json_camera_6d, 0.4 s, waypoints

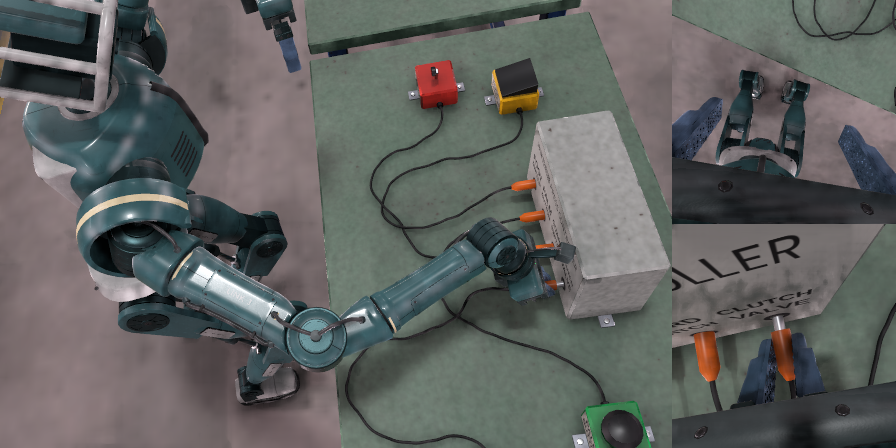R 363 106 1117, 61 37 70, 7 86 -51, 16. L -81 -295 1016, 16 49 86, 26 82 -51, 110. Base. Camera 1945, -16 -49 -86
{"right": {"position": [0.363, 0.106, 1.117], "rotation": [0.788, -0.361, -0.499, 0.068, 0.856, -0.512], "gripper": 0.016}, "left": {"position": [-0.081, -0.295, 1.016], "rotation": [0.953, -0.302, -0.004, 0.258, 0.820, -0.511], "gripper": 0.110}, "base": [0.000, 0.000, 0.000]}

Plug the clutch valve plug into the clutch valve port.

{"right": {"position": [0.379, 0.103, 1.115], "rotation": [0.787, -0.362, -0.499, 0.068, 0.856, -0.513], "gripper": 0.000}, "left": {"position": [-0.081, -0.295, 1.016], "rotation": [0.953, -0.302, -0.003, 0.258, 0.820, -0.511], "gripper": 0.110}, "base": [0.000, 0.000, 0.000]}
